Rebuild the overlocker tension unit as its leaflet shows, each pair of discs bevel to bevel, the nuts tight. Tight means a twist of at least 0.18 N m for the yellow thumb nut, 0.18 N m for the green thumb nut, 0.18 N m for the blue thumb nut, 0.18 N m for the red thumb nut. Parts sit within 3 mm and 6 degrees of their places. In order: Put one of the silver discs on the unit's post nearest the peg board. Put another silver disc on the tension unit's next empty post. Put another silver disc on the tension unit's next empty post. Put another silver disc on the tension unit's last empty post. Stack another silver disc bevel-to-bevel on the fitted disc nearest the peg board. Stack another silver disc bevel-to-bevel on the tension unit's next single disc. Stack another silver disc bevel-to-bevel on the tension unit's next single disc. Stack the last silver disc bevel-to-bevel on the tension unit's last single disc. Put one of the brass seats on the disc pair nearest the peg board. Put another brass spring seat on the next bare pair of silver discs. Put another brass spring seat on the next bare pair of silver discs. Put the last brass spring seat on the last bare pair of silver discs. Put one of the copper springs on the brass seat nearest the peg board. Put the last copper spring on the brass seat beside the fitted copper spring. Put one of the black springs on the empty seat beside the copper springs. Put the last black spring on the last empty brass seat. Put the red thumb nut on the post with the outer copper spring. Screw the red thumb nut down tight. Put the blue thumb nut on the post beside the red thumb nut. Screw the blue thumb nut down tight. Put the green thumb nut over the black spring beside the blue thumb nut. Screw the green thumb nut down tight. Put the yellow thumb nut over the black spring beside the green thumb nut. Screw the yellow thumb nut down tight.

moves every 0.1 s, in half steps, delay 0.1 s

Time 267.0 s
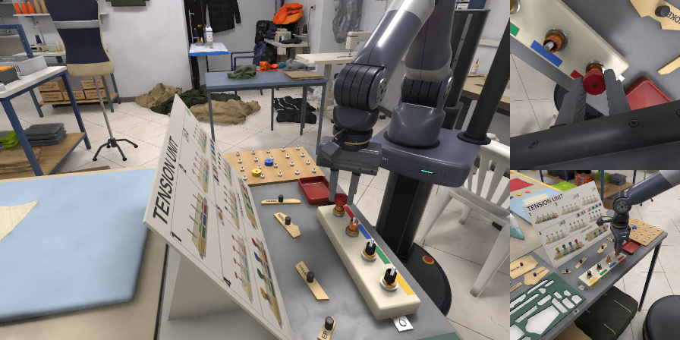C530 R545589369500600499412500547025e590479420

R500498504500612498500
R500498504500612500500
R500498504500612500500
R500498504500610500500
R500498504500612500500
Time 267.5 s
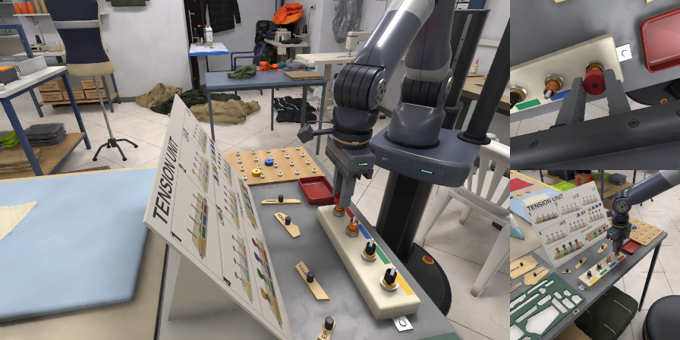C530 R545589369500600499495501600025e590480420

R500498504500610500500
R500498504500612500500
R500498504500612500500
R500498504500612498500
R500498504500612498500
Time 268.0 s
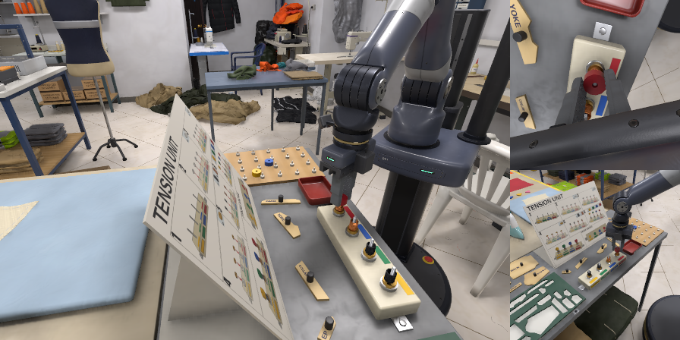C530 R545589369500600499583501556025e590479420

R500498504500610500500
R500498504500610500500
R500498504500604498510
R500498504500568498508
hold
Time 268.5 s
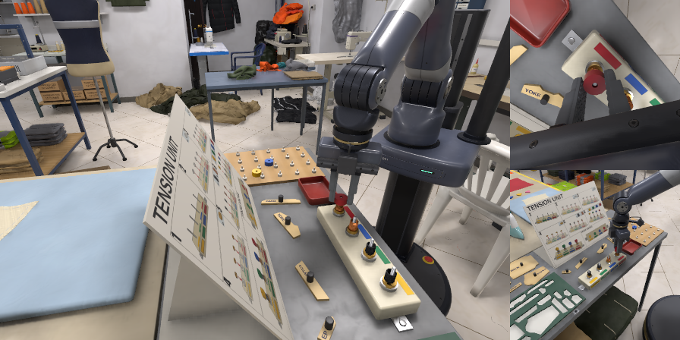C530 R545589369500600499591500459027e590479420

R502498502500504500500
R502500500500492500500
R500500500500454500500
R500498502500414500500
R500498502500394500500
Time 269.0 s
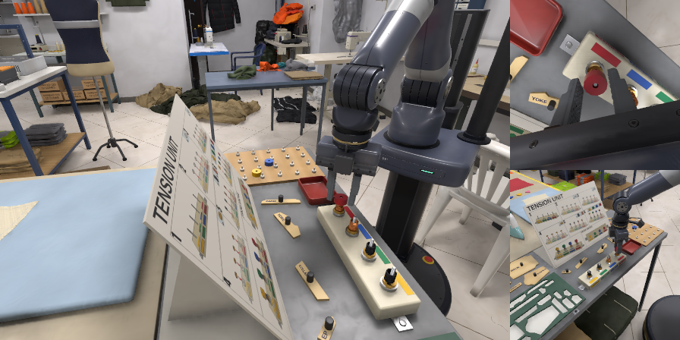C530 R545589370500600499593499462033e590480420

R500498502500390500500
R500500502500390500500
R502498502498390500500
R502498502498390500500
R500498502500392500500
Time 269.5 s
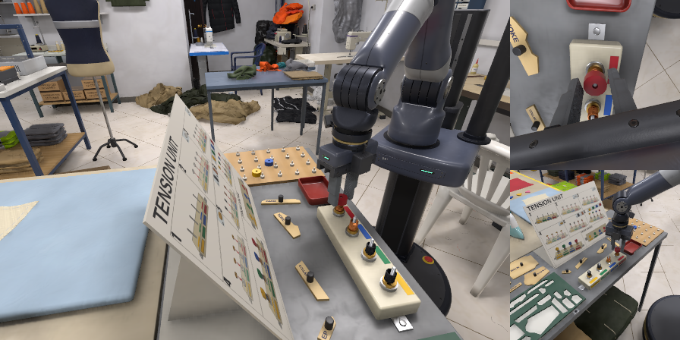C530 R545589370500600499581500559033e590480420

R500500502500390500500
R500500502500390500500
R500498502500390500500
R500498502500390500500
R502498502498392500500
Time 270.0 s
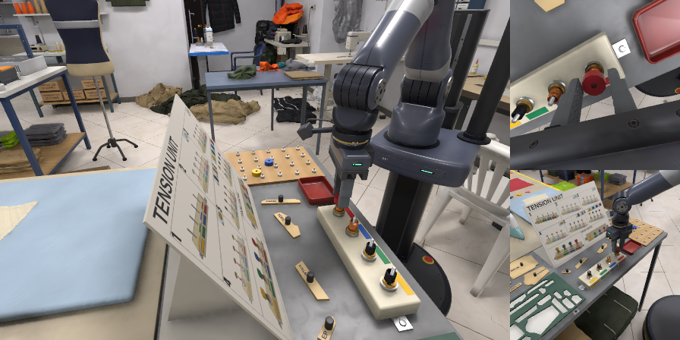C530 R545589370500600500491500600033e590480420

R502498502498390500500
R500498502500388500500
R500500502500392500500
R500500502500392500500
R500498502500390500500
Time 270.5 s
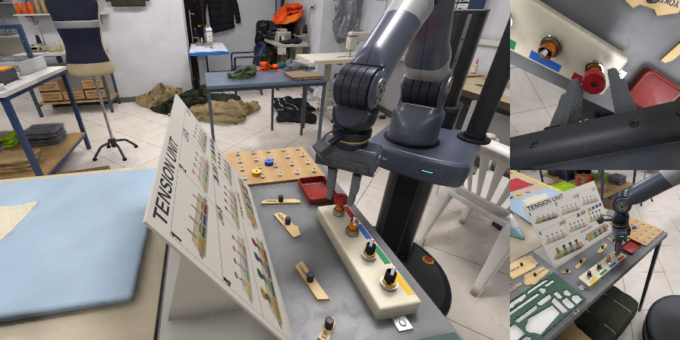C530 R545589370500600499411501545033e590480420

R500498502500388500500
R502500500500388500500
R500500500500390500500
R500498502498390500500
R500498502498392500500
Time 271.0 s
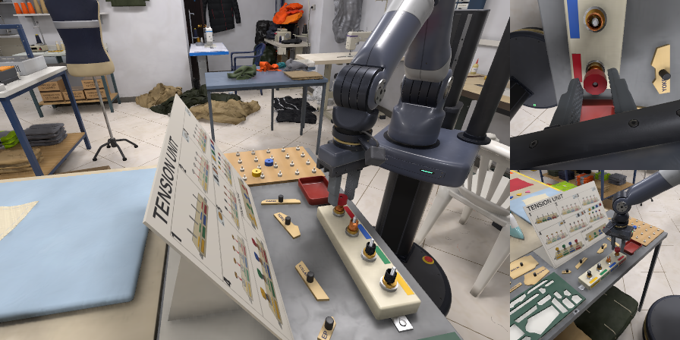C530 R545589370500600500416500446033e590480420

R500498502500390502500
R500498502500390502500
R502498502500390500500
R502500502500392500500
R500500502500398500500
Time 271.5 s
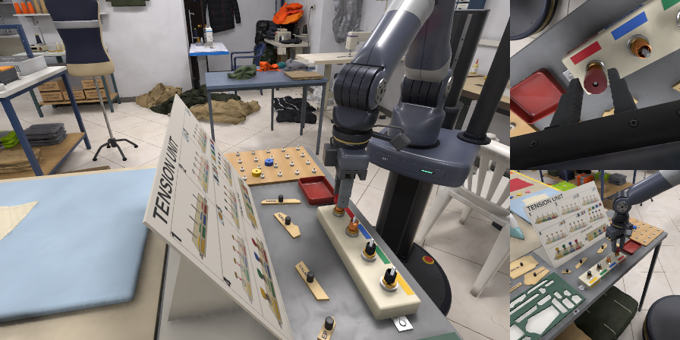C530 R545589370500600500502500400033e590480420

R500498502500436500500
hold
R502498502498496500500
R502500502498500500493
R500500502500500500500
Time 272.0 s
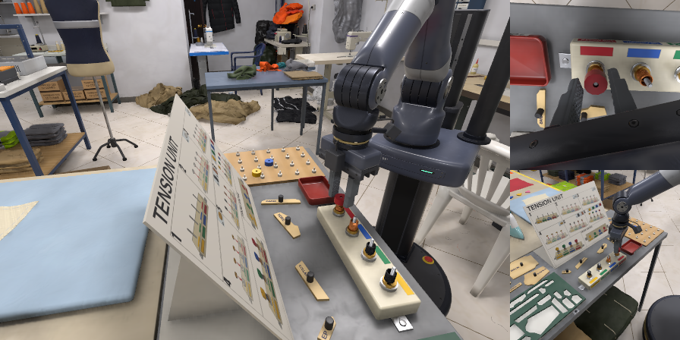C530 R545589370500600499550499413033e590479420

hold
R498498502500500500493
hold
hold
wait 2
R500498502500546500500
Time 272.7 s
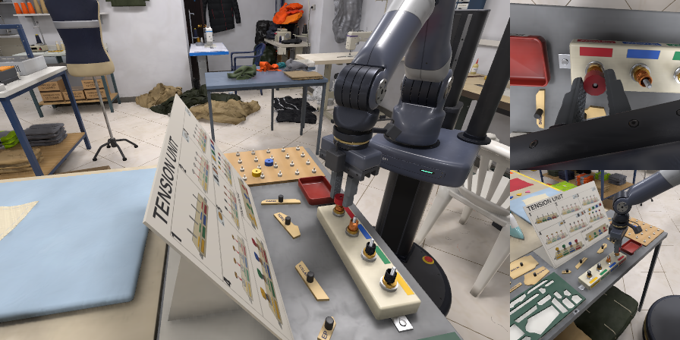C530 R545589370500600499550499413026e590480420

R498498502500592500500
R498498502500610500500
R498498504500610500500
R498498504500610500500
R498498504500610500500
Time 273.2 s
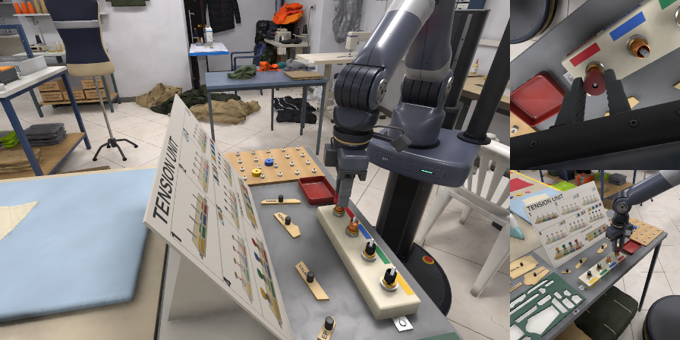C530 R545589369500600499479499402026e590480420

R498498504500610500500
R500498504500610500500
R500498504500610500500
R500498506500610500500
R500498506500612500500
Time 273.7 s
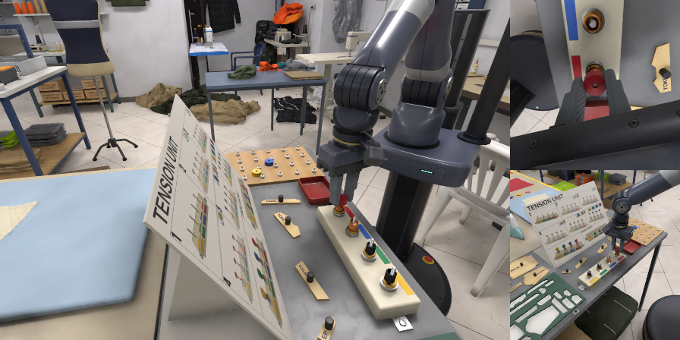C530 R545589369500600499405500467026e590480420

R500498506500610500500
R500498506500608500500
R500498506502610500500
R502498506502612498500
R502498506500612498500
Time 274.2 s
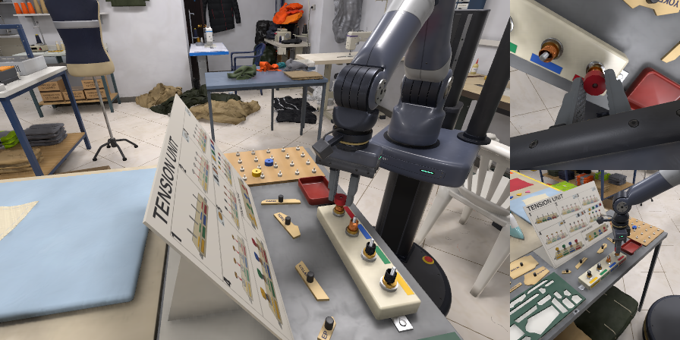C530 R545589369500600499423501564026e590480420

R502498504500610500500
R502498504500610500500
R502498504500610500500
R502498504500610498500
R502498504500610498500
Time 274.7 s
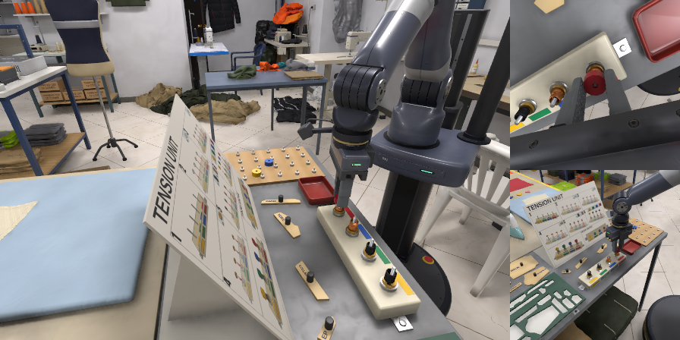C530 R545589369500600499515501599026e590480420

R502498504500608500500
R502498502500596500500
R502498502500582500500
R502498502500578500500
R500498502500572500500
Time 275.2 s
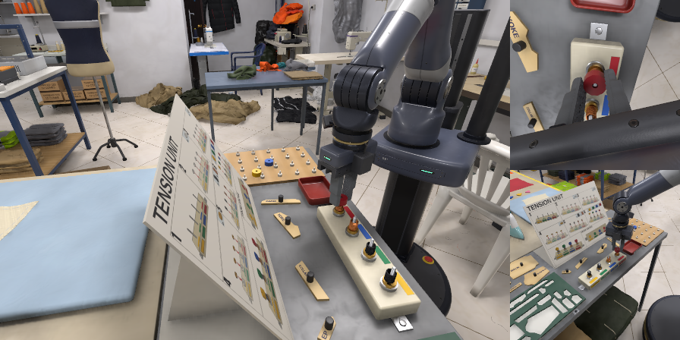C530 R545589370500600499587501549026e590480420

R500498502500546500500
hold
hold
hold
R500498502500502500510
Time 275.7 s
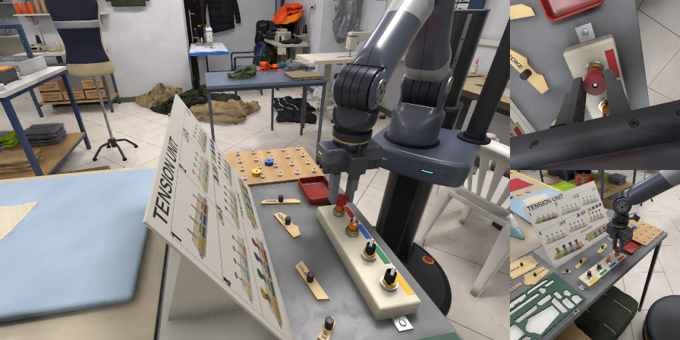C530 R545589370500600499599500517025e590480420

hold
hold
hold
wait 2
R502484502
R500466506
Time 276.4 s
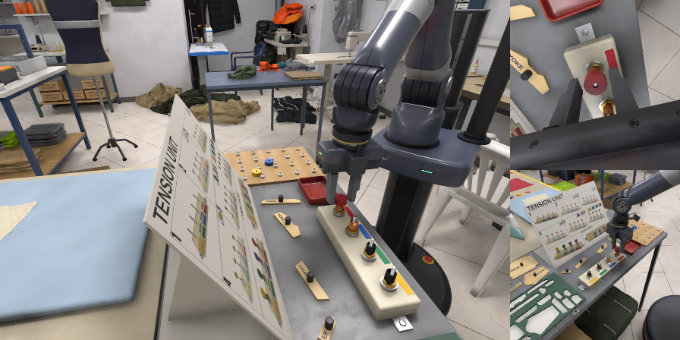C530 R545589370500600499599500516035e590480420

R490452522500496500500
R478454542500492500500
R465476566500490500500
R457506584500488500500
R453522590500488500500
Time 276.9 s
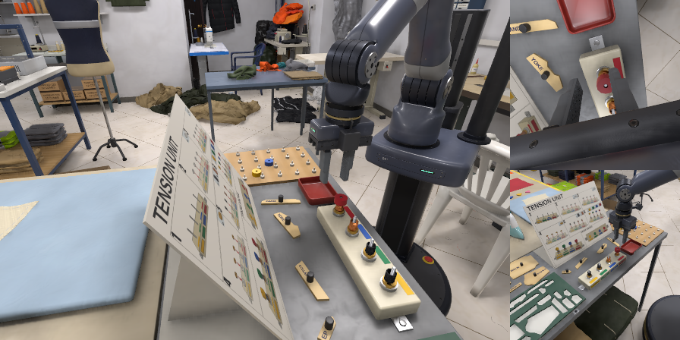C530 R541580378500600499598500521035e592475427

R453524592500488500500
R453522592500488500500
R453520590500488500500
R455522590502488500500
R455522590502488500500
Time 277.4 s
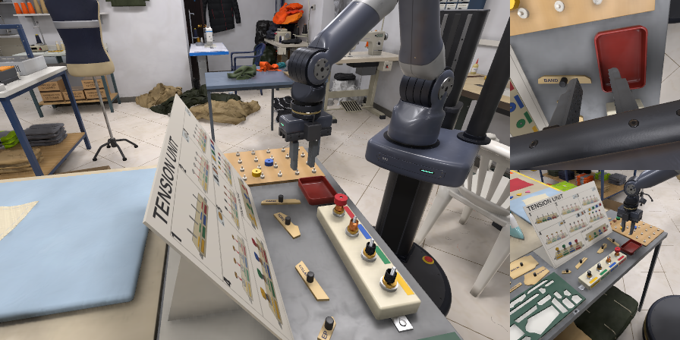C530 R528586402500600499595500532035e585475436

R455522588500488500500
R455520584500490502500
R461518576502490502500
R467514564502492500500
R475512550500494500500
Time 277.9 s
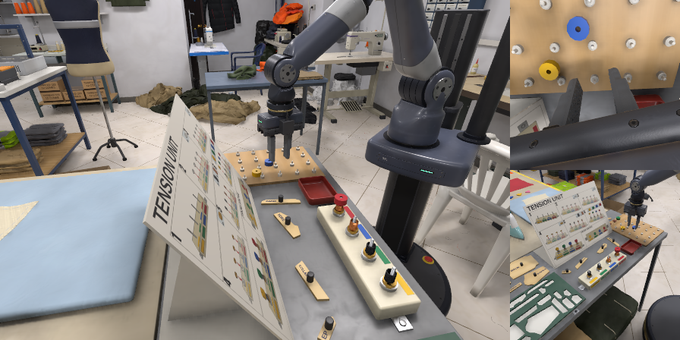C530 R516592425500600499591500542035e576478445

R480510540500494502500
R486506528
R492504520500498500500
R496502512
R498500508
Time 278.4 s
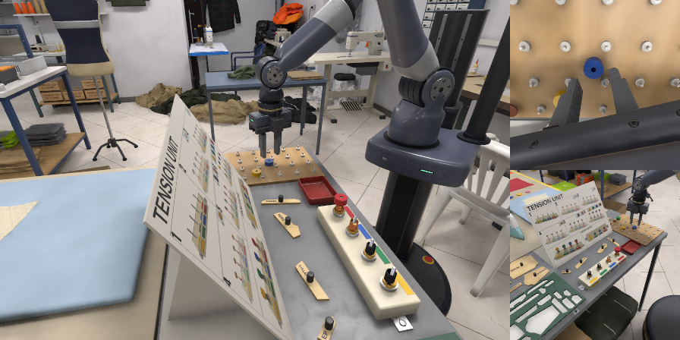C530 R511595435500600499589501546035e572480449

R498500504
hold
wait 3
R502498500
hold
R502498498
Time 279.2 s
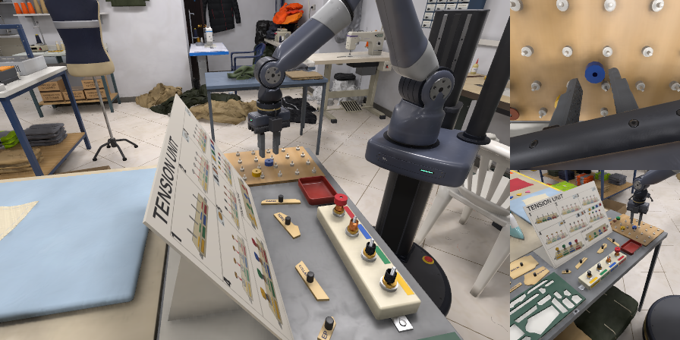C530 R510595436500600499589500546035e572481449

hold
hold
hold
R500512502
R500522500
R502528500
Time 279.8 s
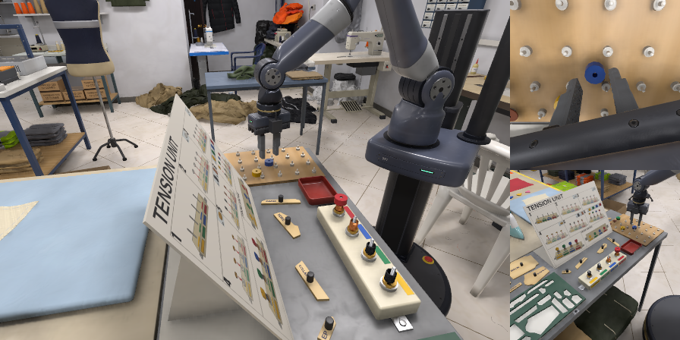C530 R510597436500600499589500546035e571481449

R502528500
R502520502
R502510500
hold
hold
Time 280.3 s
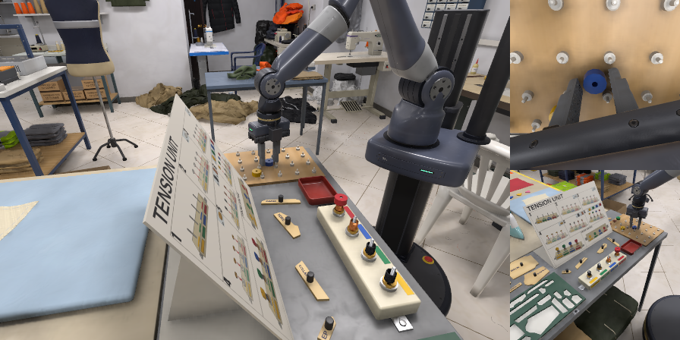C530 R510602435500600499589500546035e568484448

R500498502500498502493
hold
R502500500500500500500
R502500500500500500493
R500498500500500500500
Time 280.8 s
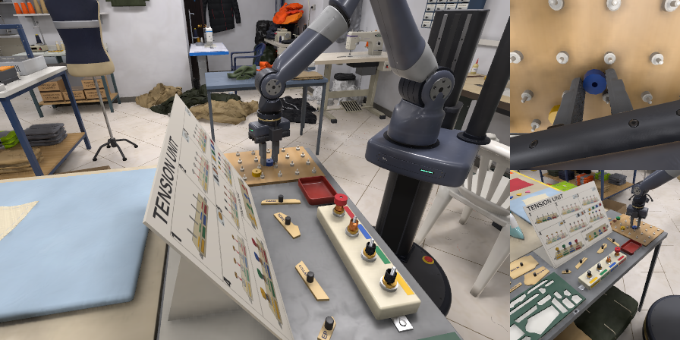C530 R510602435499600499589501546026e568484448

hold
hold
R502500500500500500493
R502500500500500500504
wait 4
R502482502
R502464502
R502454500500490500500
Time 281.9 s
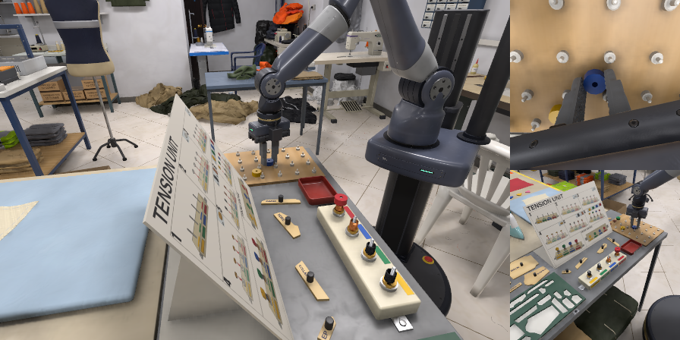C530 R510601435500600499589501546025e569483448

R502454496500480500500
R506460488500472500500
R510466480500466500500
R514474470500462500500
R516482466500462500500
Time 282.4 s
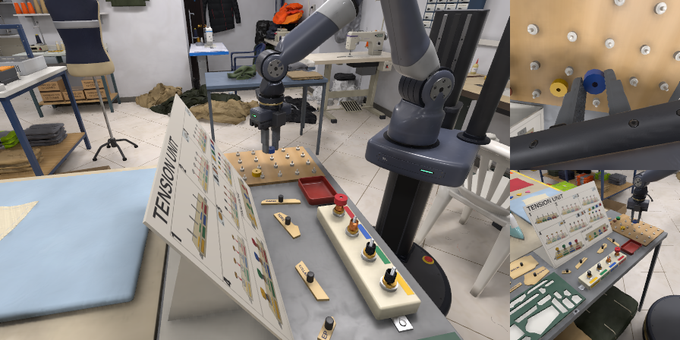C530 R511590433499600499578501563025e575478448

R518486462500464500500
R520488462500464500500
R520490462500464498500
R518490462500462498500
R518490462498462500500
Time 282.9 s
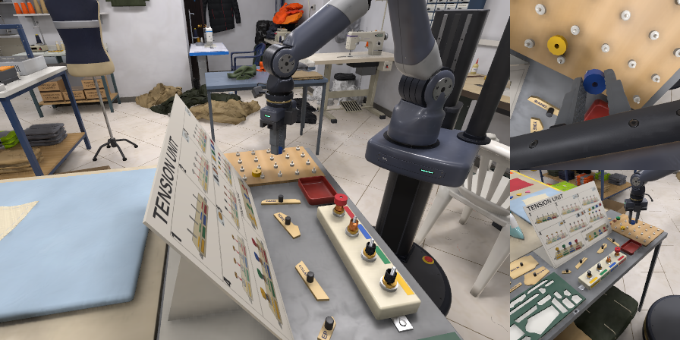C530 R516586423500600500551500586025e579476444

R518490462498464500500
R518490464500464500500
R518490462500464500500
R520490462500464500500
R518490464500464500500
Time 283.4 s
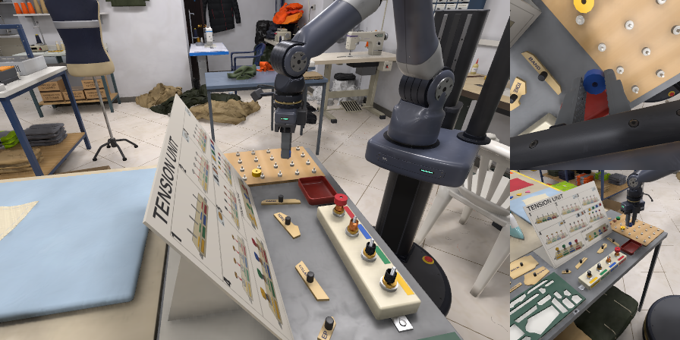C530 R521584412500600499518501598025e583475441

R518490464500462500500
R518490462498462500500
R518490462498464500500
R518490462500464500500
R518488462500464500500
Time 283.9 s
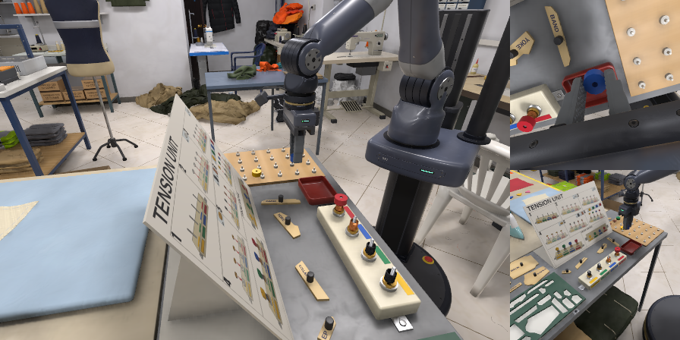C530 R526581402500600499484501599025e586475437

R518488464500464500500
R518490464500464500500
R518490464500464500500
R518490462498464500500
R518490462498464500500
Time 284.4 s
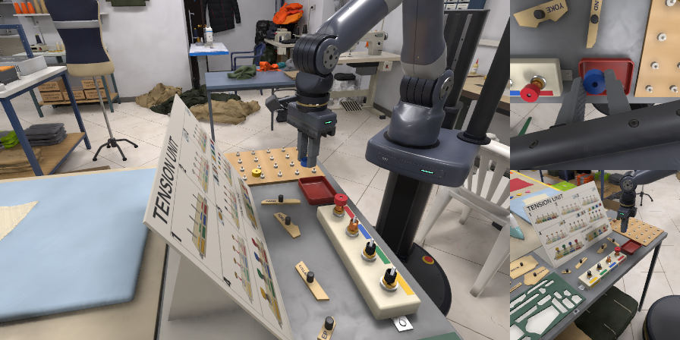C530 R531579392500600500451500587025e588474433

R518490462500462500500
R520492464500464500500
R520492464500464500500
R518492462500464500500
R518494462500462500500
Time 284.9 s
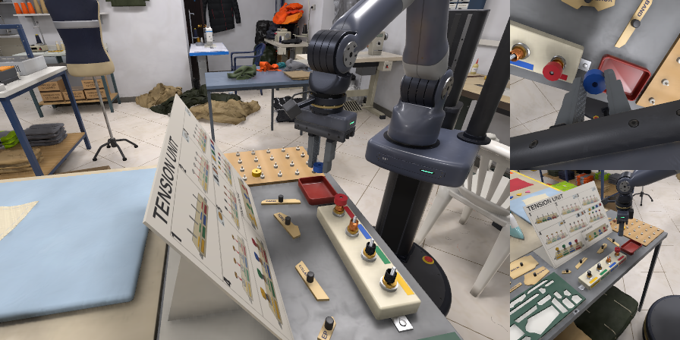C530 R536576381500600499424500566025e590475429

R518496462500464500500
R518496462498464500500
R518496462498464500500
R518496462500464500500
R518496464500464500500
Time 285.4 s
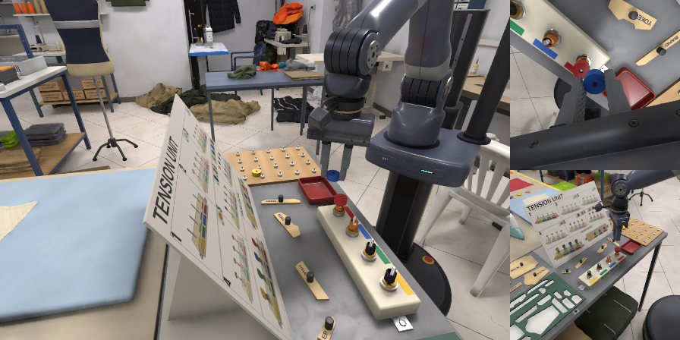C530 R541575370500600499407500536025e592476424

R518496464500462500500
R520498462500464500500
R518498462500464500500
R518498466500466500500
R514496474498472500500
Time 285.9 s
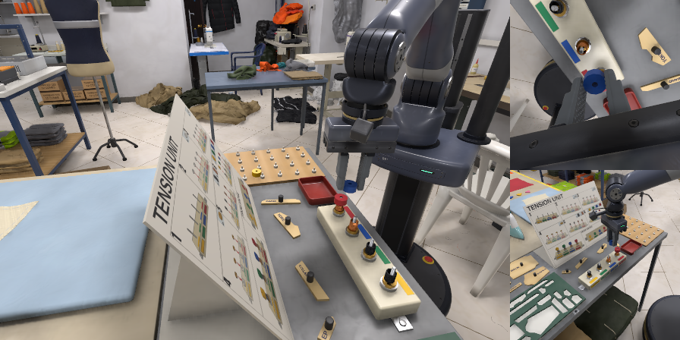C530 R546575359500600500400500502025e593479419

R510496480498480500500
R506498488500488500500
R504498492500492500500
hold
hold
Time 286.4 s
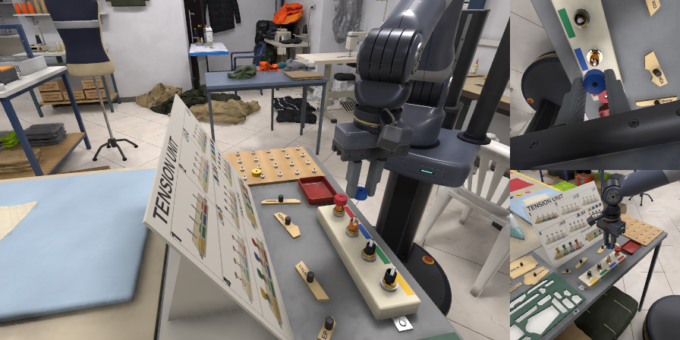C530 R548574354500600499401500484025e594480416

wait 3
R500500504
hold
R500498504
hold
hold
R500512502
R500526502
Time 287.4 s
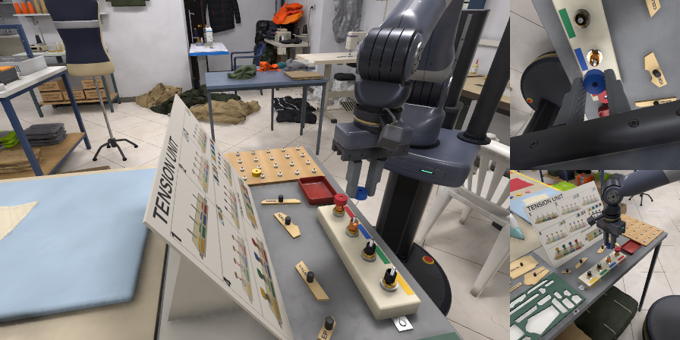C530 R548575354500600499401500484025e594480416

R502540502
R502542504
R500536504
R500528502
R502520502
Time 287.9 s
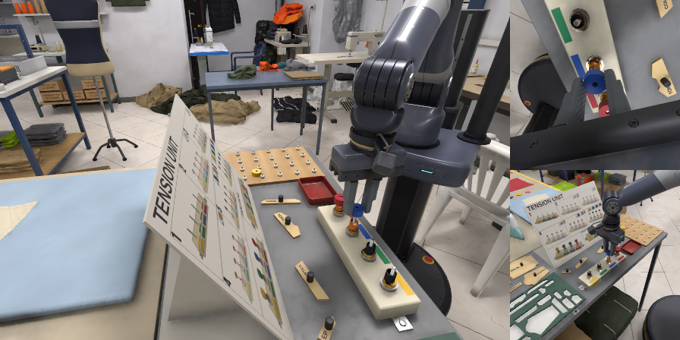C530 R548585355500600499401500484025e592483413

R502514502
R500508502
R500506502
hold
hold
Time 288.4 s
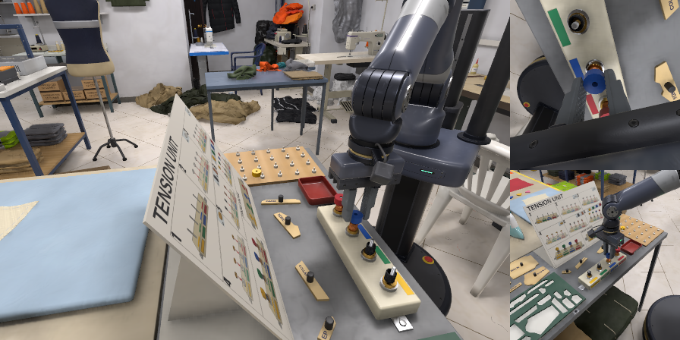C530 R548588354500600499401500484025e591484412

R500500504500540500500
R502500504500582500500
R500500504500600500500
R500500504500600498500
R500500504500600498500
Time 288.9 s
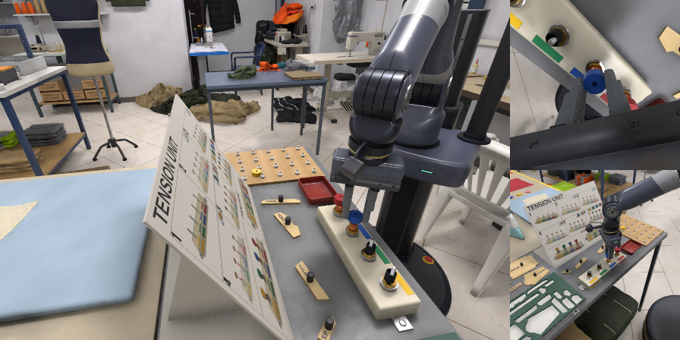C530 R548588354500600499408500540025e591484412

R500500504500600500500
R500500504500600500500
R500500504500600500500
R500500504500602500500
R500500504500602500500
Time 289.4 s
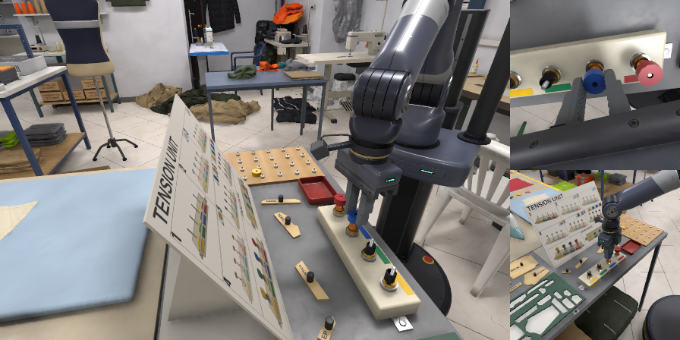C530 R548588354500600499477501597025e591484412

R500500504500600500500
R500500504500602500500
R500500504500602500500
R500500504500600500500
R500500504500600500500
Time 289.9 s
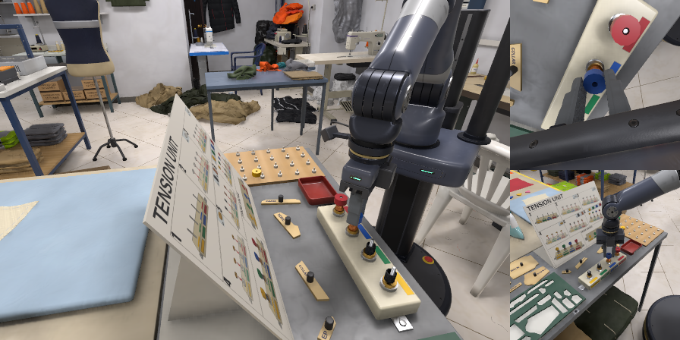C530 R548588354500600499564501576025e591484412

R500500504500602500500
R500500504500600500500
R500500504500602500500
R500500504500600500500
R500500504500594500510
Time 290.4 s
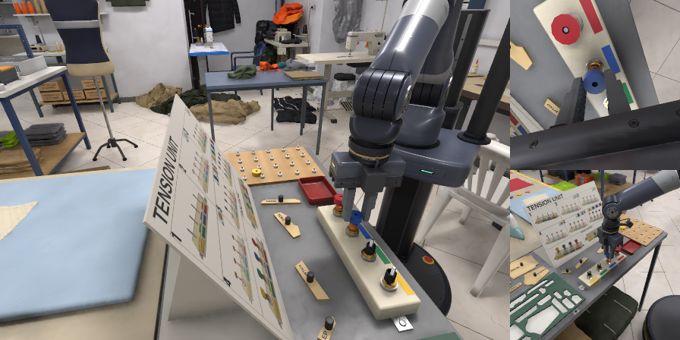C530 R548588354500600499600500494025e591484412

R500500504500562498508
hold
hold
R502498502500492500500
R502498502500454500500
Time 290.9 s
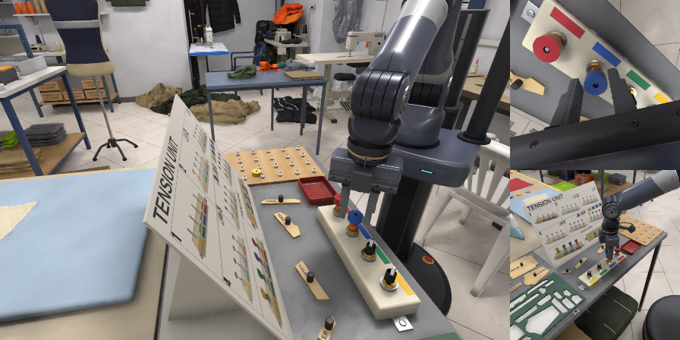C530 R548588354500600499591499459033e590485412

R500498502500414500500
R500498502500394500500
R500498502500392500500
R502498502500392500500
R502498502498390500500
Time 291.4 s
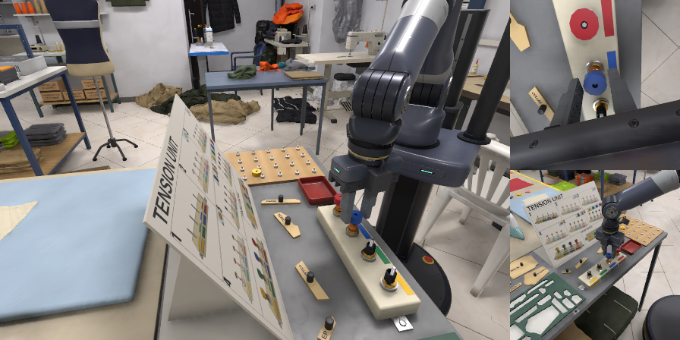C530 R548588354500600500592500540033e590485412

R500498502498390500500
R500498502500388500500
R500498502500390500500
R500500502500390500500
R500500504500390500500
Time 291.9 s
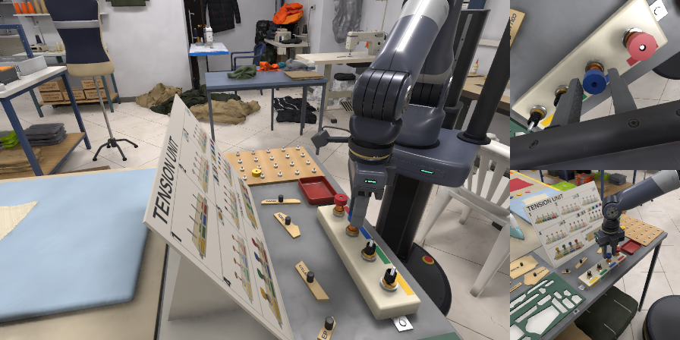C530 R548588354500600499512501599033e591484412

R500498502500390500500
R500498502500390500500
R500498502500392500500
R502498502500390498500
R500498502500392498500
